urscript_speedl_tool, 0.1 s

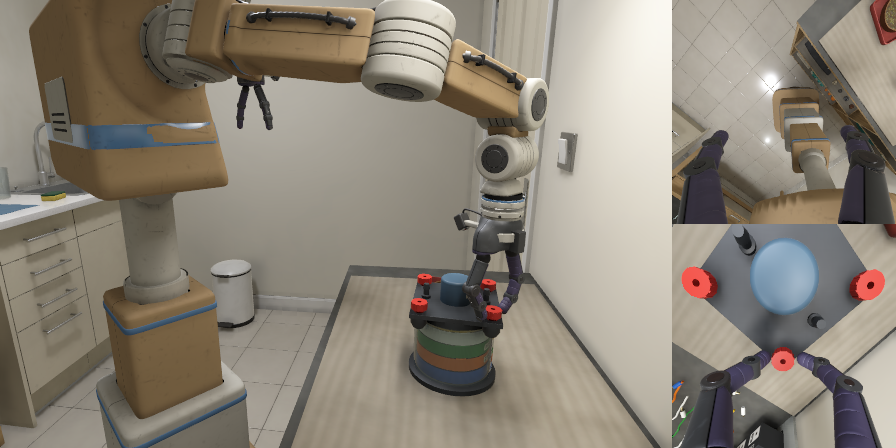R 242 299 605, 0 100 1, 89 0 46, 30, tips 0 -24 147, 0 23 147. L -215 23 1125, 0 100 0, 65 0 -76, 126, tips 0 75 146, 0 -74 147. Base. Camera 467, 0 25 97, 100 2 0

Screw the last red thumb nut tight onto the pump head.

speedl(in_tool([0.000, 0.000, 0.000, 0.02, 0.02, -2.17]), a=5) # right
rq_move(194) # right
set_thumb([0.000, 0.000, 0.000]) # right
set_index([0.000, 0.000, 0.000]) # right
speedl(in_tool([0.000, 0.000, 0.000, 0.00, 0.00, 0.00]), a=5) # left
rq_move(0) # left
set_thumb([0.000, 0.000, 0.000]) # left
set_index([0.000, 0.000, 0.000]) # left
set_base([0.000, 0.000, 0.00])
